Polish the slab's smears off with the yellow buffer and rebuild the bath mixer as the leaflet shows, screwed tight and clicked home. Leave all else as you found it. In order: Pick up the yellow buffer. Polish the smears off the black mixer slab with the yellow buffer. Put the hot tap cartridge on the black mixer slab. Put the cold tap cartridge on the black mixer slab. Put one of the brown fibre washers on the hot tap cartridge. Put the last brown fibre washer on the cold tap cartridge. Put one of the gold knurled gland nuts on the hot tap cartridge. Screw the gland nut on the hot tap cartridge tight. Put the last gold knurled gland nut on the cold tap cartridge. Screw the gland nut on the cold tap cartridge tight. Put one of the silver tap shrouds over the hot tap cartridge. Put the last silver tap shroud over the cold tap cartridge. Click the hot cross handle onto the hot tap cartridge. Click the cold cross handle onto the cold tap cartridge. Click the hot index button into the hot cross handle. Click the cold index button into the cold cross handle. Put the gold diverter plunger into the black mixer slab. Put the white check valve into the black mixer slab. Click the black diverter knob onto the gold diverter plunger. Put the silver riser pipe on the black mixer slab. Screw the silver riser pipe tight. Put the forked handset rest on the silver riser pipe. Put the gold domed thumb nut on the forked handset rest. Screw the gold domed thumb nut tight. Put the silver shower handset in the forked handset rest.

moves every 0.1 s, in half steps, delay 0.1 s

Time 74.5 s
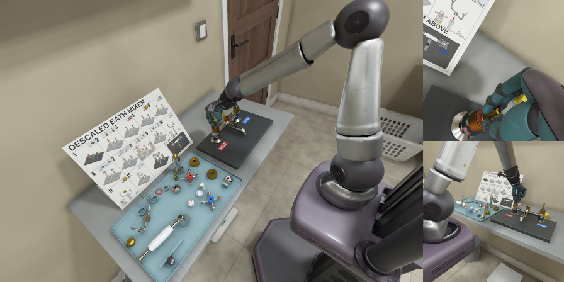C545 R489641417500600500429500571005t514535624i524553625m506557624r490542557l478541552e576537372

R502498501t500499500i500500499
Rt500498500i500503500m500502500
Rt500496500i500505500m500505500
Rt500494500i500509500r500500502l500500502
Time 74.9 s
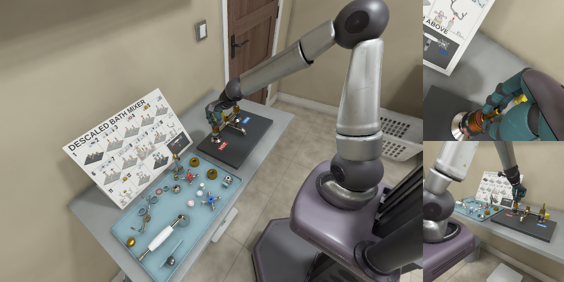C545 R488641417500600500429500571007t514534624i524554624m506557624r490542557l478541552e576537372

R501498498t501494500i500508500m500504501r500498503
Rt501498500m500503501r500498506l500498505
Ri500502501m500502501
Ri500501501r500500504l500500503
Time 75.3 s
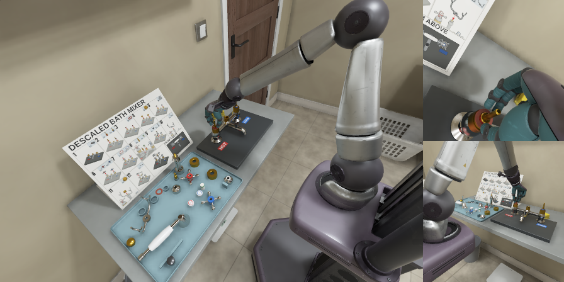C545 R488641417500600500429500571020t514528624i523563625m506563624r490540561l478540555e576537372

R503494500r500500502l501500502
R501468498r500500502l501500502
R498438493t500499500i500502500m500502500e531490489
R475420468r500500501
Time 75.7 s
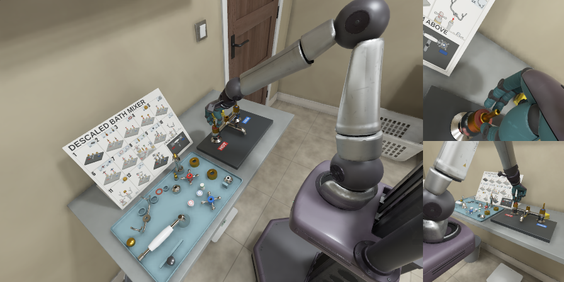C545 R488640417500600500429500571020t514529624i524564626m506564625r490540565l479539559e577537371

R449422438i500501500
R423444407
R407468388
R401486380e436506488
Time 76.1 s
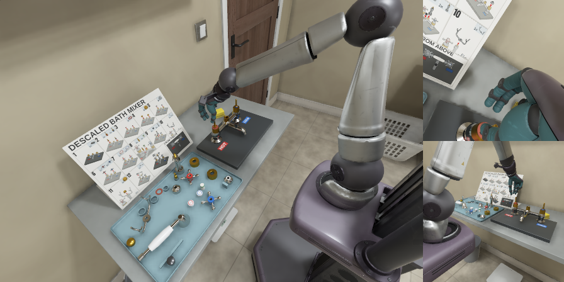C545 R481628409500600500429500571023t514528624i524566626m506566625r490540566l479539559e578535367

R401498380
R402510378
R404520380
R404532382e401534497
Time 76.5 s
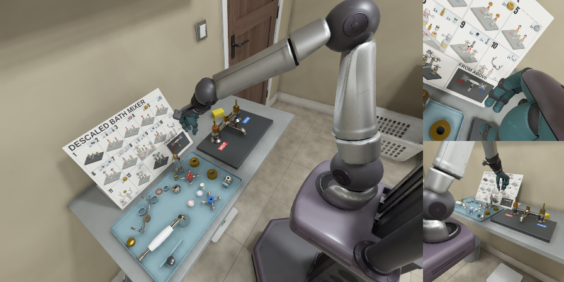C545 R464627389500600500429500571023t514528624i524566626m506566625r490540566l479539559e566536365

R404542385e396542498
R407552388e391550491
R409560389e389556480
R412562391e390562473
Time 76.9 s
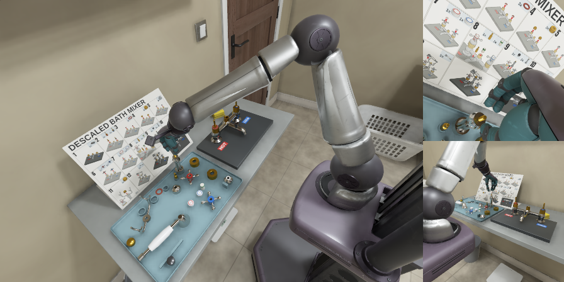C545 R448633369500600500429500571023t514528624i524566626m506566625r490540566l479539559e548543364

R417564398
R439564425
R466562456
R488544483
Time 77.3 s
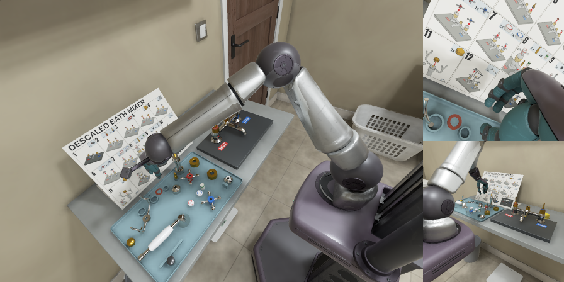C545 R433644352501600500429500571023t514528624i524566626m506566625r490540566l479539559e531553359

hold
hold
hold
R503498500
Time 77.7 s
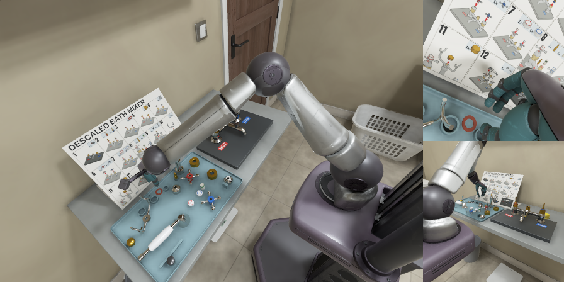C545 R431650350500600500429500571023t514528624i524566626m506566625r490540566l479539559e527556358

hold
R503512500
R504536498
R507560498
R505572496e473532502
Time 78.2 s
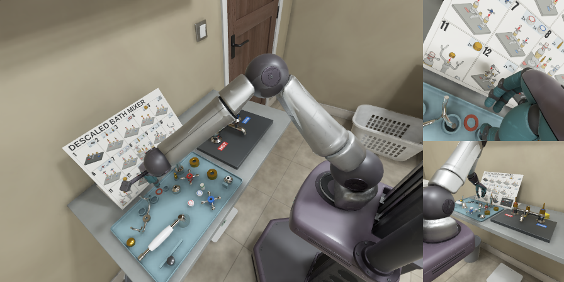C545 R431654350500600500429500571023t514528624i524566626m506566625r490540566l479539559e526557357

R504566498
R504550498
R508530496
R515514491
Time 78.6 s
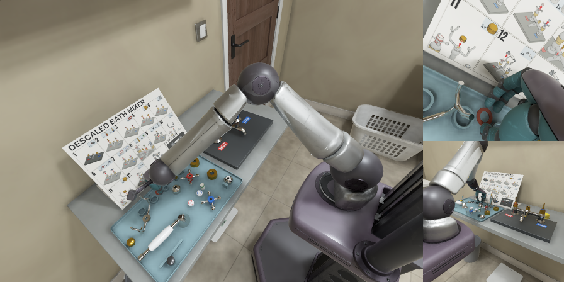C545 R432664349500600500429500571023t514528624i524566626m506566625r490540566l479539559e522561357

R515504491
hold
R505498496
hold
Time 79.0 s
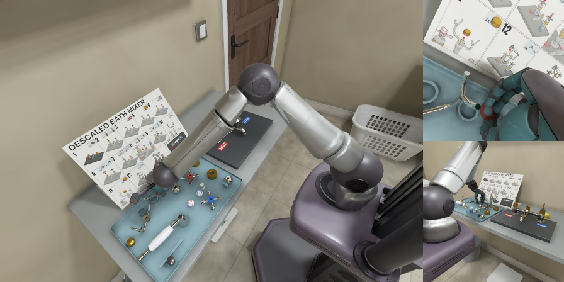C545 R433666348500600500429500571023t514528624i524566626m506566625r490540566l479539559e522561357

hold
R498472503
R494454508
R493468509
R495504509
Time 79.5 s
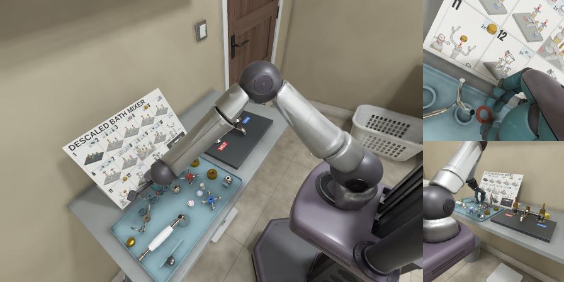C545 R433661348500600500429500571023t514528624i524566626m506566625r490540566l479539559e523560357

R499528504
R503530500
R511516493
R514508488
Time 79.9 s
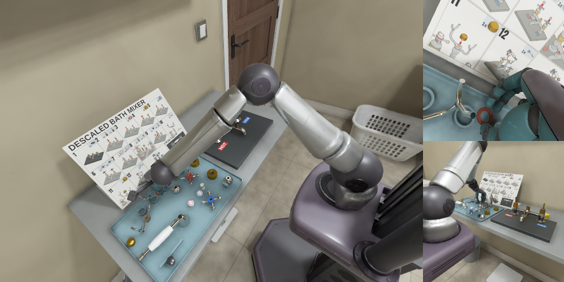C545 R432665349500600500429500571023t514528624i524566626m506566625r490540566l479539559e522561357

R513502490
hold
hold
hold
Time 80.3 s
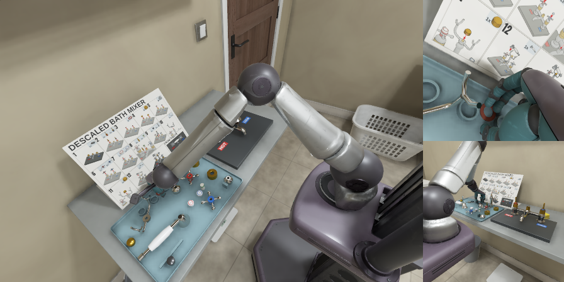C545 R434666348500600500429500571023t514528624i524566626m506566625r490540566l479539559e522561356

R499472504e508494509
R495454506e514488511
R494466508
R495502506
R500528503
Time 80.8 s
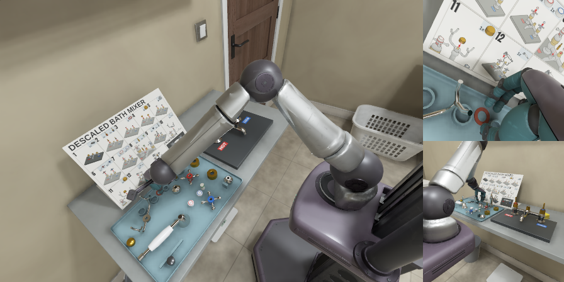C545 R433661348500600500429500571023t514528624i524566626m506566625r490540566l479539559e524559357

R503530500
R509518495
R513508490
R513502490
